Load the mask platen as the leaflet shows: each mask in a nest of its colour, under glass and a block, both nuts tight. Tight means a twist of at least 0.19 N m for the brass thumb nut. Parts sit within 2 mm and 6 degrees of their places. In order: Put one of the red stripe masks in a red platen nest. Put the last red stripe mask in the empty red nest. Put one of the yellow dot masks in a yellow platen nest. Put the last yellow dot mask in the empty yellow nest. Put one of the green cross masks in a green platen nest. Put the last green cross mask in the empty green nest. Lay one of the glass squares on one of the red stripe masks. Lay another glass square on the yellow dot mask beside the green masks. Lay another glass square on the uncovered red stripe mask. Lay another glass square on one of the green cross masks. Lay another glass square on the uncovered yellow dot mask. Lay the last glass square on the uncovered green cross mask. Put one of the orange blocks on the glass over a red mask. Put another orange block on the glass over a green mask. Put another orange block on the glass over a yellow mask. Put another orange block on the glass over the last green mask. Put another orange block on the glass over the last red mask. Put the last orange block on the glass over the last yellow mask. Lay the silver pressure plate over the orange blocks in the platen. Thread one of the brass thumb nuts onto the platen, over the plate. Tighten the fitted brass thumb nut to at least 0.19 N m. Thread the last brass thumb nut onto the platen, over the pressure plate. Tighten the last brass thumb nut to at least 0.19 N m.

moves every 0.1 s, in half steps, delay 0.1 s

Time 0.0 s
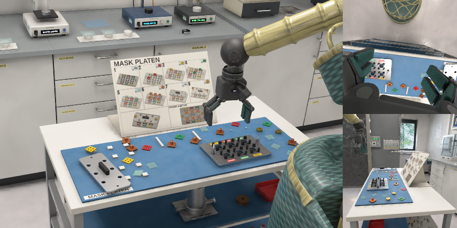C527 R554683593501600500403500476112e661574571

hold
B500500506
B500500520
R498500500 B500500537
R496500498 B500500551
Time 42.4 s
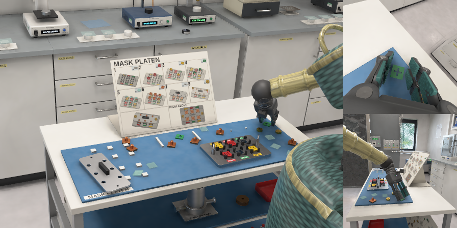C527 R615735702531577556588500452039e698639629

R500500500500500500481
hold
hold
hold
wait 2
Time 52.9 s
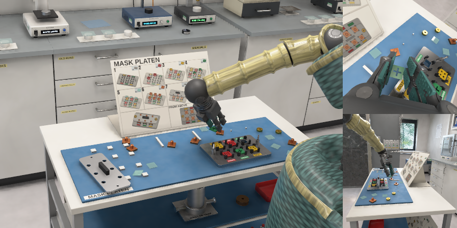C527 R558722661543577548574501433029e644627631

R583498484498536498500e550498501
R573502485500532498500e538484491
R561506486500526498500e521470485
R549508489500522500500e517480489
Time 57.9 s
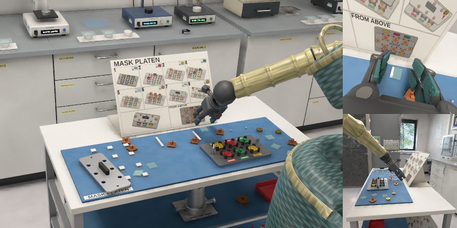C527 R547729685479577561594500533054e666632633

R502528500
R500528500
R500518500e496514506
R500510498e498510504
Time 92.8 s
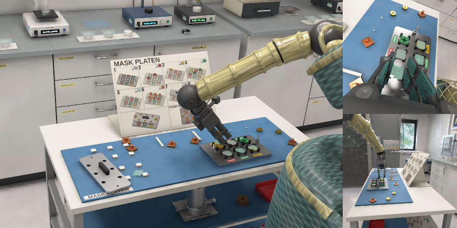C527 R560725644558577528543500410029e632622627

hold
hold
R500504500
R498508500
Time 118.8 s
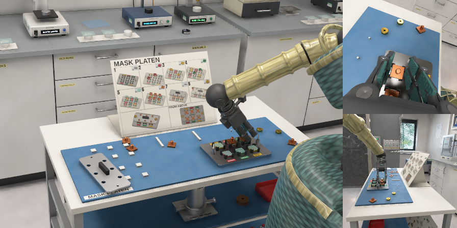C527 R585728656558577528543500410035e655623629

R520452501500516500500e525484490
R542454503500526500519e541488491
R565468510500532500500e543474483
R581484511500536500500e541468477
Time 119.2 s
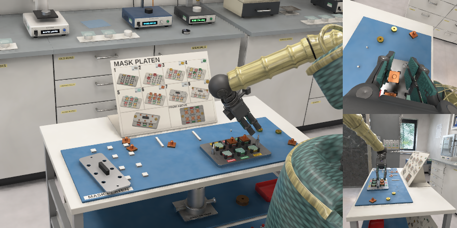C527 R589719656560577522534500406037e661620627

R585496508500538500500e549484485
R587504510500540498500e560506494
R589514514498540498500e564518500
R585520512498538500500e564520500
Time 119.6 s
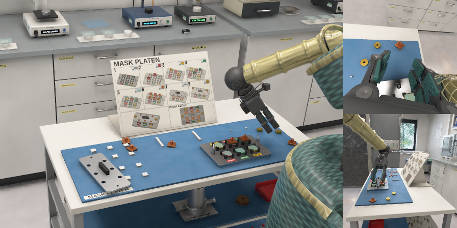C527 R608718659564577504506501400054e672617624

R577520509500534500500e556520500
R567522508500530498500e550520499
R555524506500526498500e542520499
R547524507500524500500
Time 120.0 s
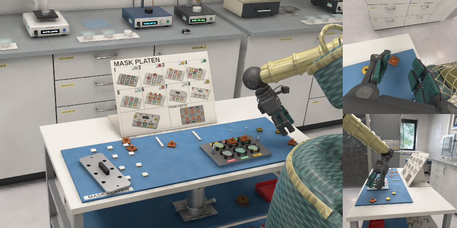C527 R625722661563577487480500402054e685621624

R534520504500518500500
R524518500500512500500
R512514501
R504508502
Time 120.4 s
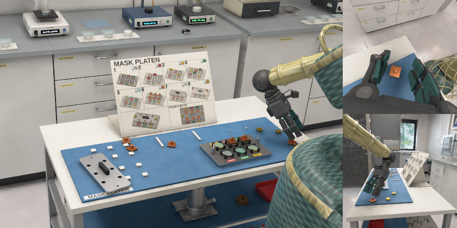C527 R633727663560577478466500406054e691625624

R500504500
R500500498
hold
hold
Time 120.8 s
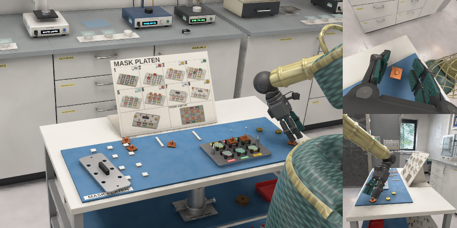C527 R634729663560577478466500406054e691625625

R498512498500500500485
R498526498
R500526500e497514508
R500518500e501514508
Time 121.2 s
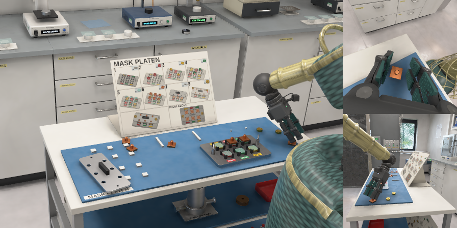C527 R634731663560577478466500406040e690626625

R500512498
R500506498
R498502500
R498500500
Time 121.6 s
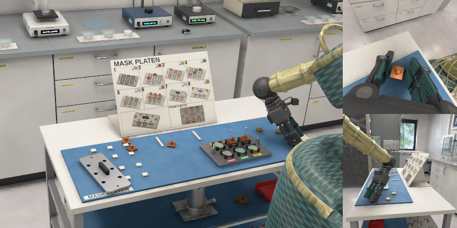C527 R634735663560577478466500406039e690628627

R500500500500502500481
hold
R500500498
hold
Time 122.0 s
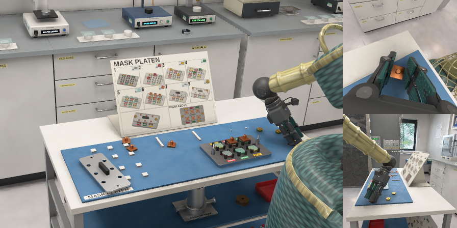C527 R634735663560577477465500406029e690628627

hold
hold
R496482498500498500500
R492464495500496500500
R475456486500486500500e491476489
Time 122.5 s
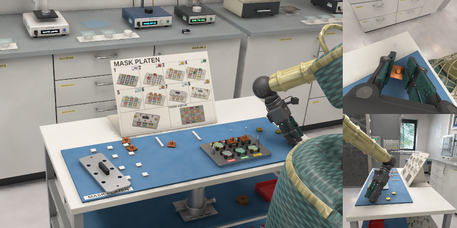C527 R633733663560577478466500406029e690627626

R456458477500474500500e477474492
R438460472502466498500e462470495
R430462469500464498500e454468495
R425466465500462500500e450468495
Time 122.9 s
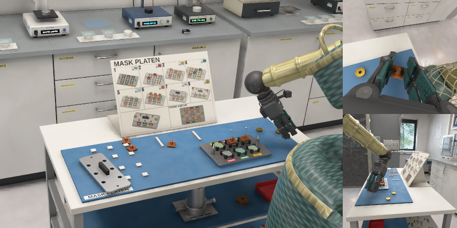C527 R623724658564577491486501401029e686621624

R425470465500462500500e449470493
R425478463500462500500e448474496
R423484463500462500500e446478496
R428492467500466500500e448482498
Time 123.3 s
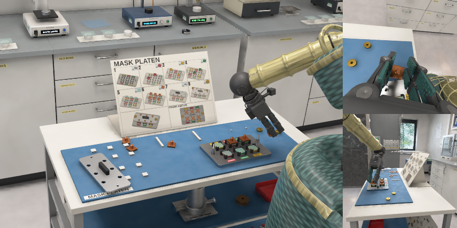C527 R607718650564576510515500401029e674615623

R436502470500468500500e450490499
R446512476498472500500e458498503
R461524481498478500500
R475528488500484502500
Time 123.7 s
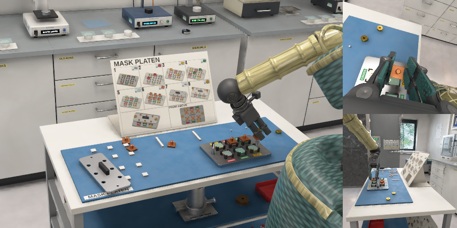C527 R594719644560576524537500407029e663612623

R488528495500490502500
R496520496
R498514498500498500500
hold
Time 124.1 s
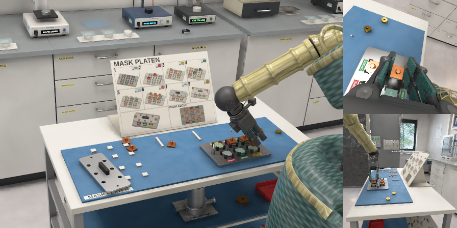C527 R591725642558577527543500410029e659614624

R500500500
hold
hold
hold
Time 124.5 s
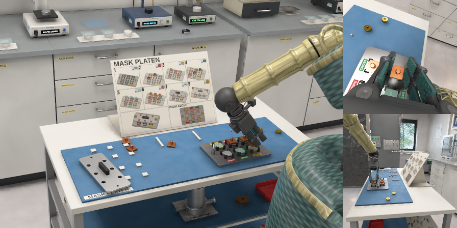C527 R591725642558576528543500410029e658614624

R498504498
R500506498
R500508498
R500508498e500510506
R500510500
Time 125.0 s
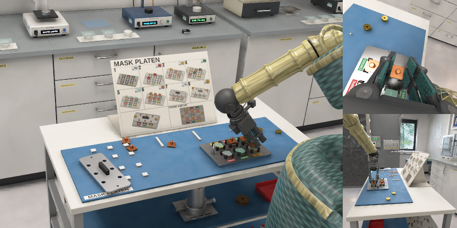C527 R591727642558576528543500410029e658615624

R500508500
R500506500
R500502500500500500510
R500502500500500500506
